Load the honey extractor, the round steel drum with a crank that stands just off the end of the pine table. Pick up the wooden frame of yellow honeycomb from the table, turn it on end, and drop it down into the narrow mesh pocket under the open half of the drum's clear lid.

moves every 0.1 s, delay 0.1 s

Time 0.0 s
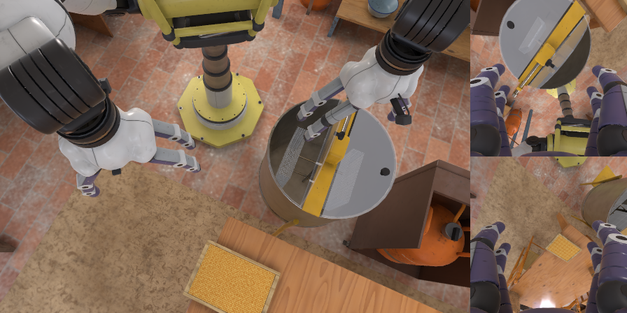C572 R446661297500600500597500524201t529383735i529616735m471616735r471384735e378609388 L574674336500600500403500476202t529617735i529383735m471383735r471617735e631613437

hold
R500497500e497501497 L500497500e507507494
R500491501e493499492 L500491501e517516484
R500483500e491495490 L500483500e520517478
R500476500e493492489 L500477500e517515475
R500472500e496491489 L500473500e512512475
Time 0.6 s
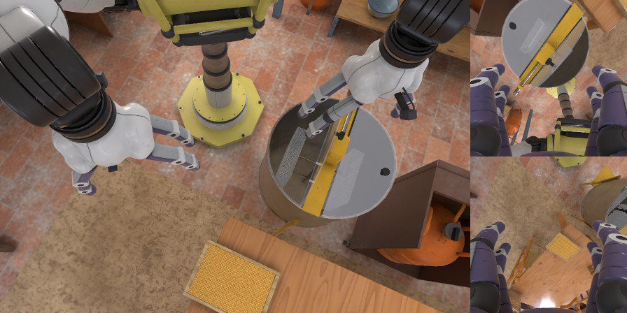C572 R446656297500600500597500524201t529383735i529616735m471616735r471384735e376608386 L574668336500600499403500476202t529617735i529383735m471383735r471617735e636618431

R500476500e497489491 L501477499e507507478
R500481500e497489492 L500481499e504503482
R500483500e497490492 L500483500e503502483
R500482499e497490492 L500482499e502503482
R500484499e495491491 L500484499e502504482
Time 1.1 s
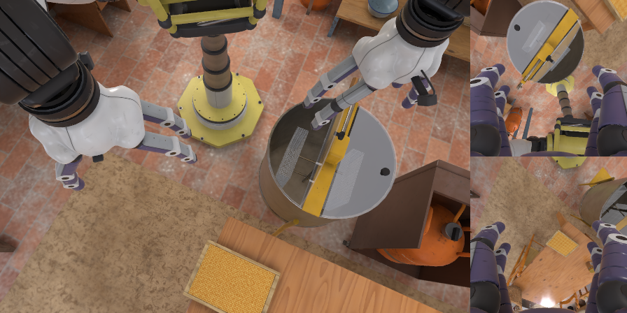C572 R446644298500600500597500524201t529383735i529616735m471616735r471384735e374601381 L574656336500600499403500476202t529617735i529383735m471383735r471617735e641621421

R500489499e493493490 L500489499e502499488
Re495501492 Le500498495
hold
hold
hold
